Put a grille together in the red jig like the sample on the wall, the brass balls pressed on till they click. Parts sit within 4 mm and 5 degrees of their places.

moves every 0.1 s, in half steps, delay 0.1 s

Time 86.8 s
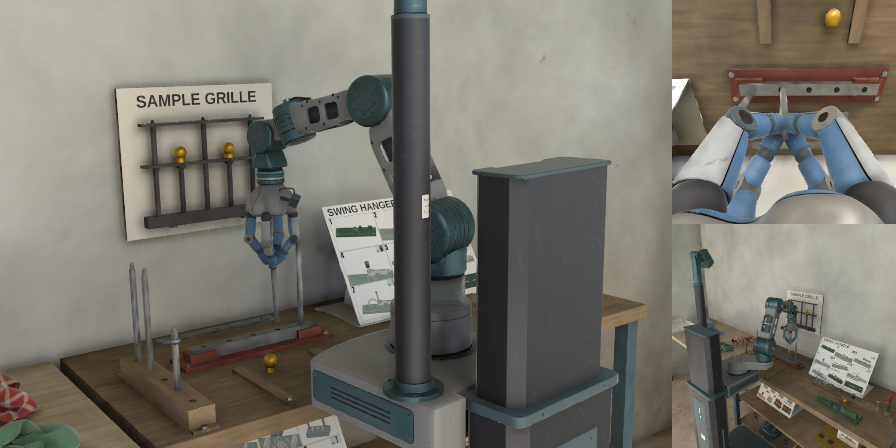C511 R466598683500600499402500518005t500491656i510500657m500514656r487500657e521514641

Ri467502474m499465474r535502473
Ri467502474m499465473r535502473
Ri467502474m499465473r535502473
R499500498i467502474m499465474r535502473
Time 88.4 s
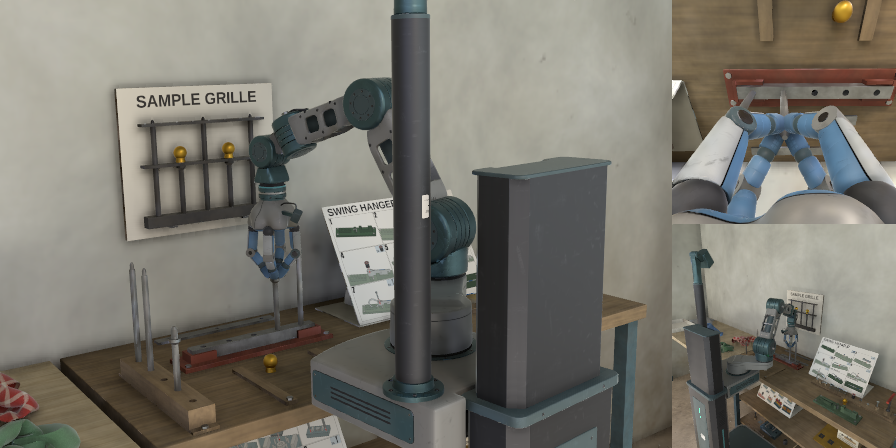C511 R466606684500600500402500518005t500490656i510500657m500514656r487500657e520515643

R503508498i467503474m498465473r535503472
R502502499i467503474m498465474r535503473
Rt499519488i467503474m498465474r535503473
Rt499519488i467503474m498465474r535503472
Rt500510495i482502489m499481489r519502488
Rt500501500i499500500m500500499r500500501
Rt500498500i502500500m500502500r498500500
Rt500496500i504500500m500504500r496500500
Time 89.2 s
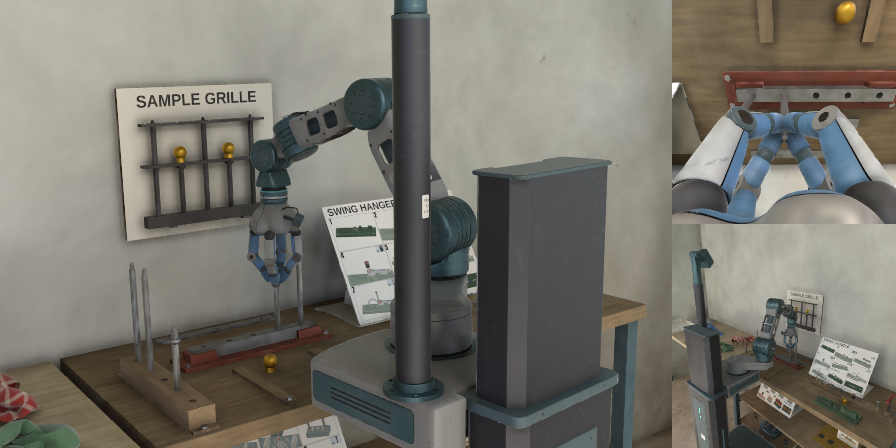C511 R467608683500600500402500518008t500489657i512500657m500516657r485500657e520515643

Rt500488499i511500499m500509500r491500499
Rt500487500i512500500m500511500r489500500
Rt500492500i508500500m500506500r494500500
Rt500497501m500500501
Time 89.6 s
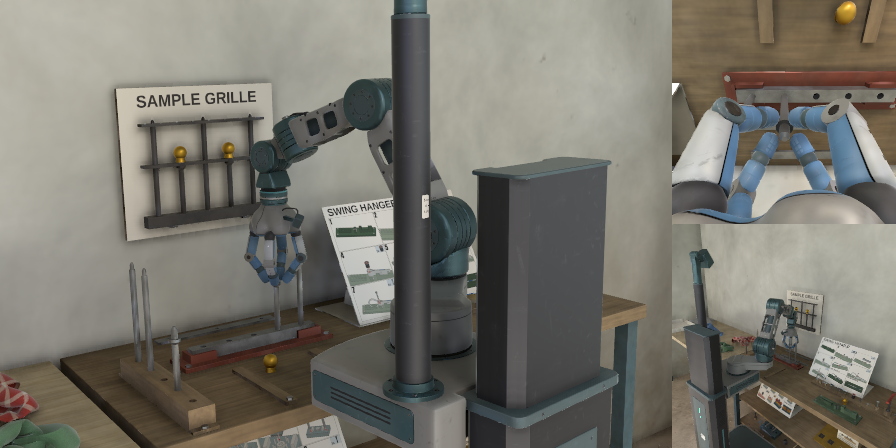C511 R467608683500600500402500518029t500477656i522500657m500525657r476500657e520516643

R500488500
R500468500
R494456492m500499500
R485460479
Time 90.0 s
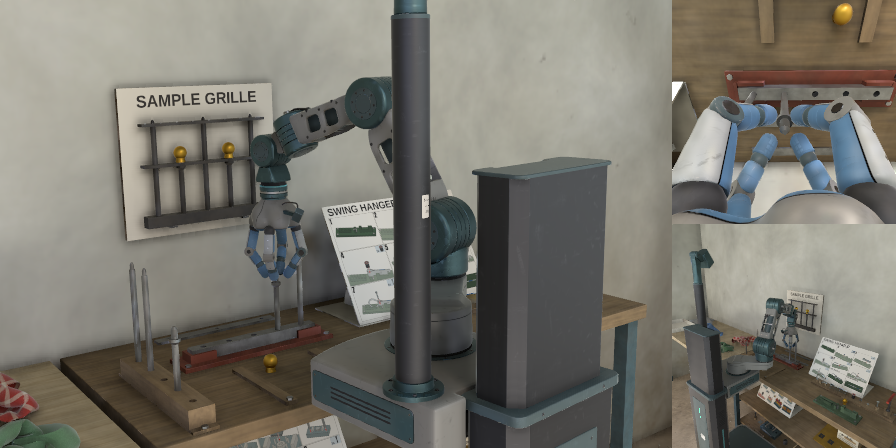C511 R466604683500600500402500518029t500476657i523500657m500524658r476500657e521515642

R468464459
R450462438
R437462422
R427470417
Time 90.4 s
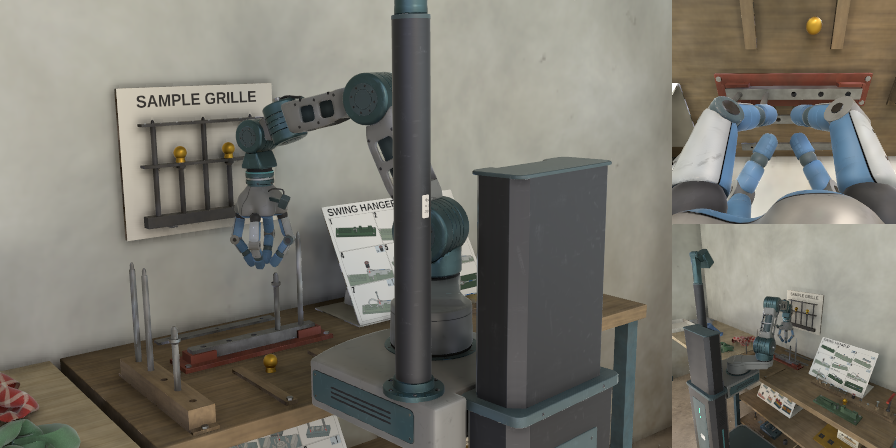C511 R459596673500600500402500518028t500476657i523500657m500524658r476500657e519513638

R425480416
R422482416
R420482417
R421480419e444512481
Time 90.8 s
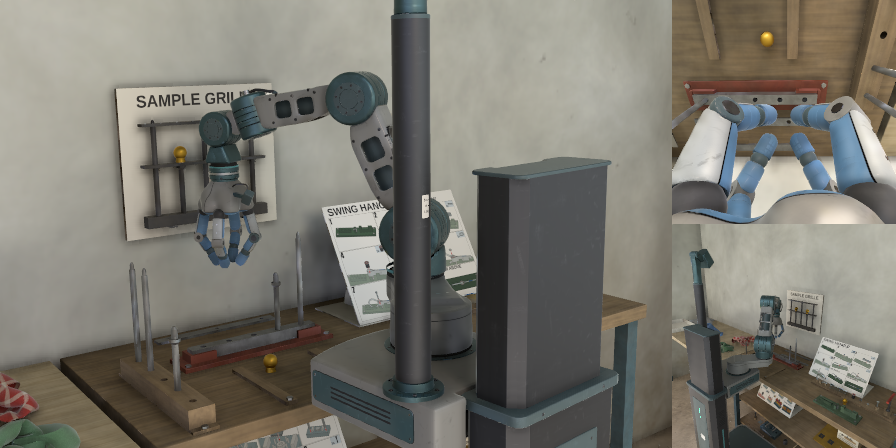C511 R442591655500600500402500518028t500476657i523500657m500524658r476500657e511512633

R420480420e442516481
R421480419
R419480418
R420480420
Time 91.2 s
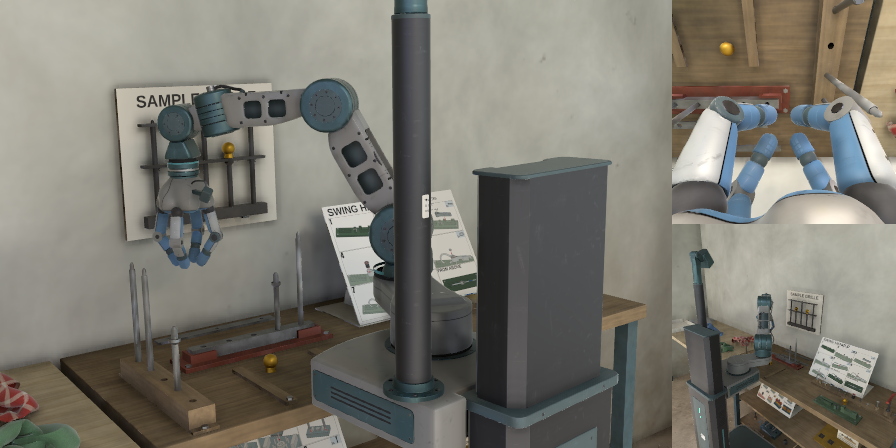C511 R426587638500600500402500518028t500476657i523500657m500524658r476500657e498515628

R428482428
R439486440
R460500458
R480524480
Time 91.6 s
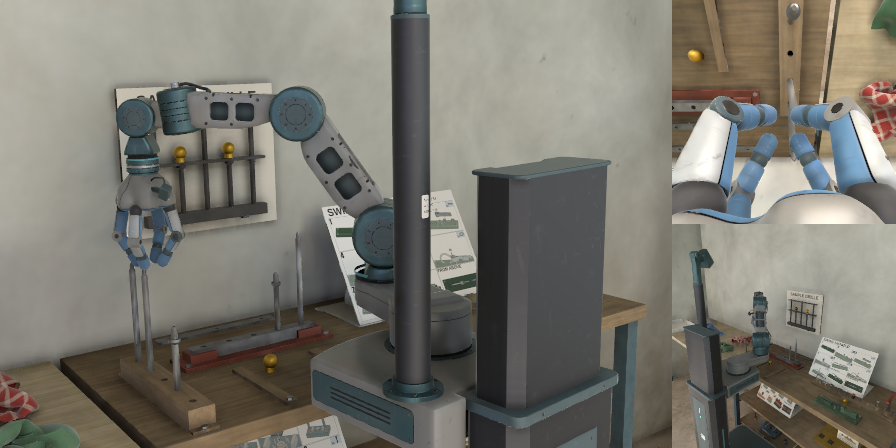C511 R411583624500600500402500518028t500476657i523500657m500524658r476500657e484518621

R495542496
R501552502
R501540502
R502518499
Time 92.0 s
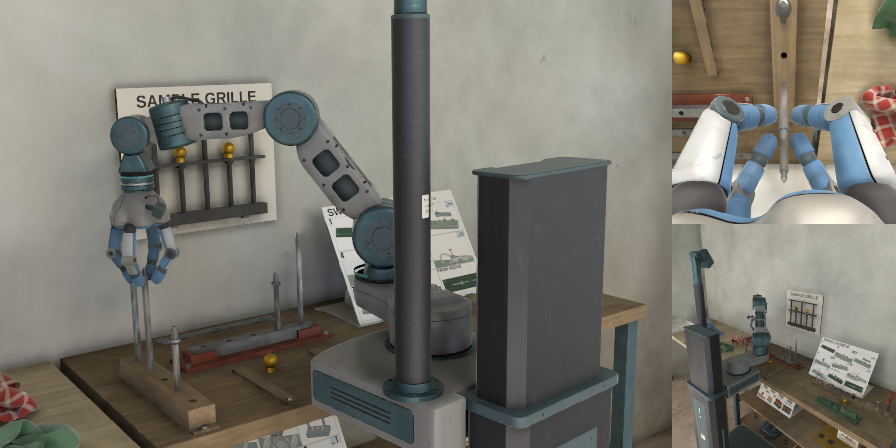C511 R410592622500600500402500518028t500476657i523500657m500524658r476500657e482519620

hold
R500500500
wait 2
Rt500505500i496500500m500495500r504500500
hold
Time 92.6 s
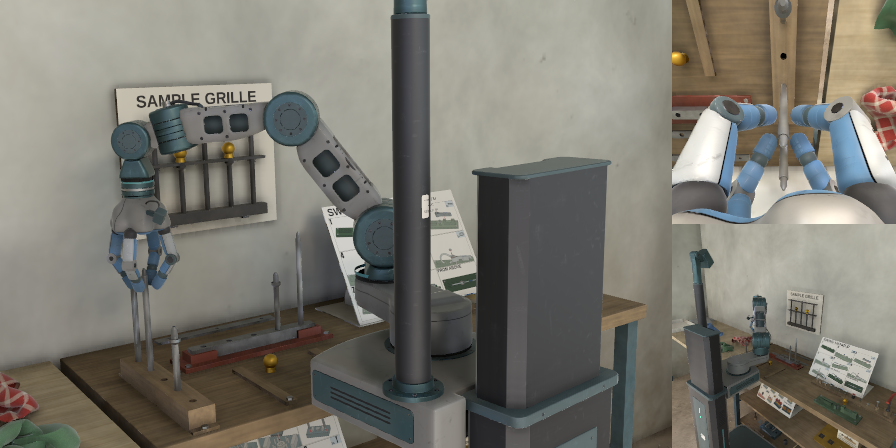C511 R410593622500600500402500518028t500476657i523500657m500524658r476500657e482520621

Rt500505500m500495500
Rt500505500i496500500m500495500r504500500
Rt500505500i496500501m500495500r504500501
Rt500505500m500495500r504500501
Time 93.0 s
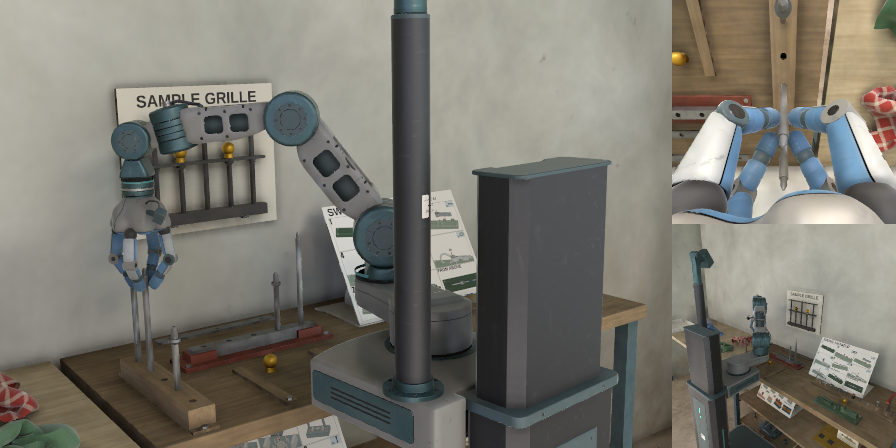C511 R410593622500600500402500518017t500482657i519500657m500518658r480500657e482520621

Rt500505500i496500500m500494500r505500500
Rt500503500i494500500m500497500r506500500
Rt500500499i494500500m500500499r506500500
Rt500499499i495500500r501500500
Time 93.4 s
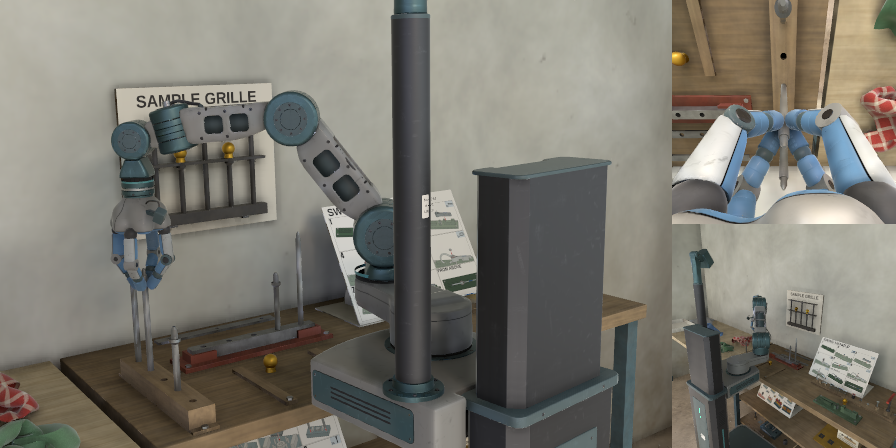C511 R410593622500600500402500518009t500486658i515500658m500514659r485500658e482520621

Rt500511495i487500492m500483491r514500492
Rt500520489i474500482m500470482r527500481
R501496502t500526483i465500471m500461472r537500471
R501476502t500525484
R500452500i466500473
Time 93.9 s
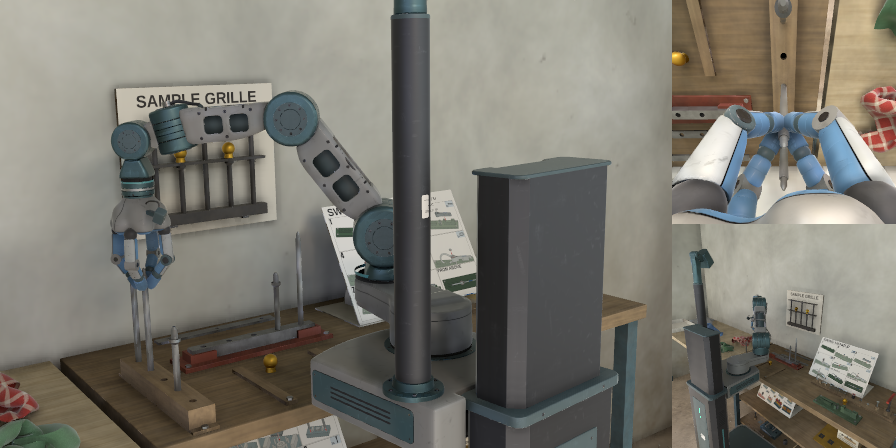C511 R410593622500600500402500518005t500489657i511500657m500513657r487500658e482520621

R503440500i467500474
R506438505
R524450530
R542460551
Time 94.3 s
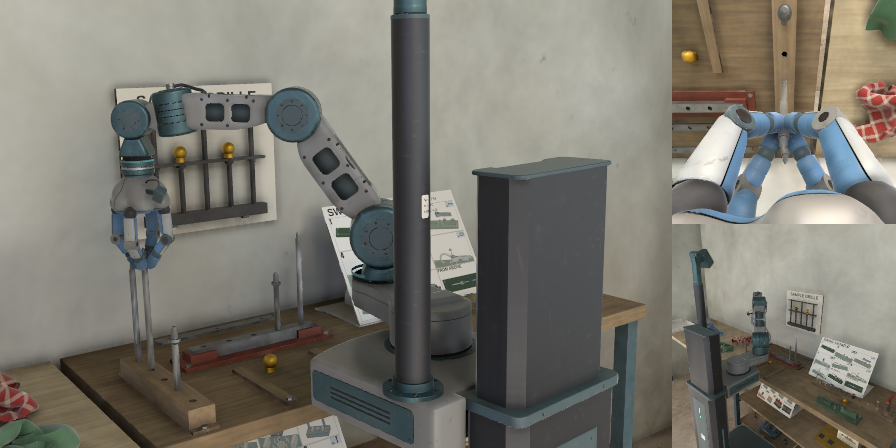C511 R410582623500600500402500518005t500489657i511500657m500513657r487500658e483518620

R560472573
R569480581
R572492586
R573500588e559494534
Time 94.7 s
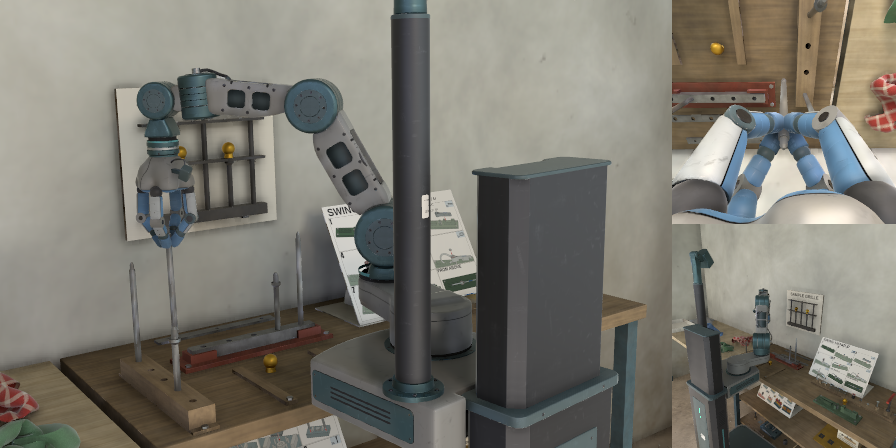C511 R422576636500600500402500518005t500489657i511500657m500513657r487500658e493514626

R572506589e556498533
R573512588
R572514586i468500475m500462471
R569514586
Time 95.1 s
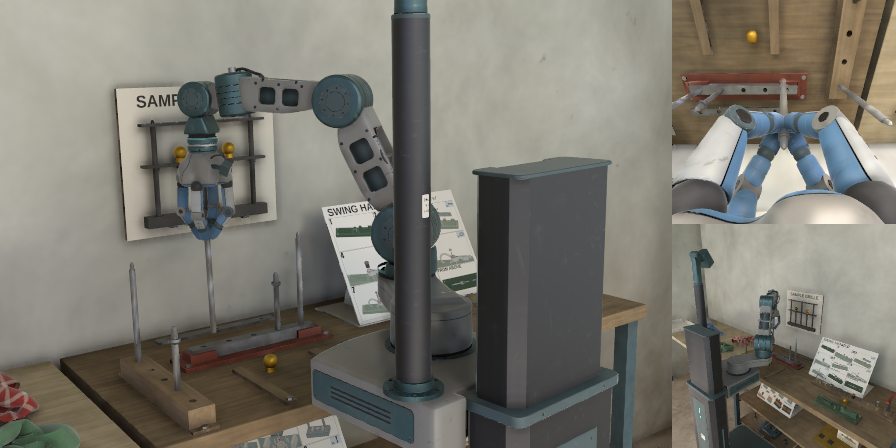C511 R437577655500600500402500518005t500489657i511500657m500513657r487500658e506513632

R566514581
R558514569
R538518546
R520518525
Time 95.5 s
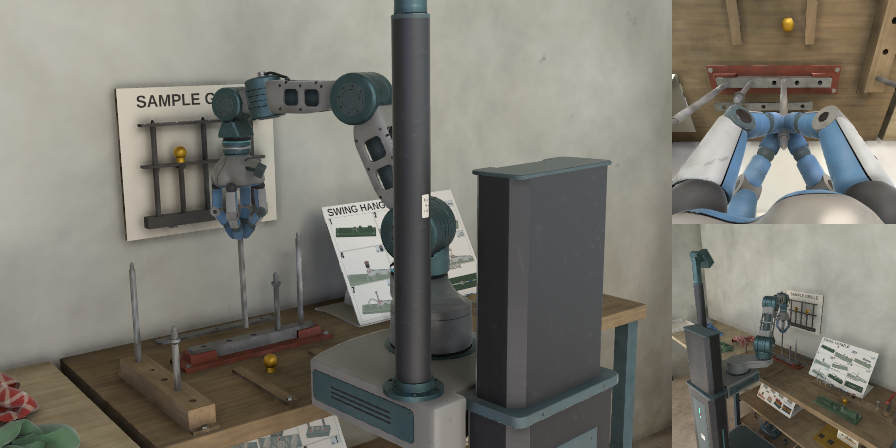C511 R451581672500600500402500518005t500489657i511500657m500513657r487500657e514512637

R506512508
hold
hold
hold
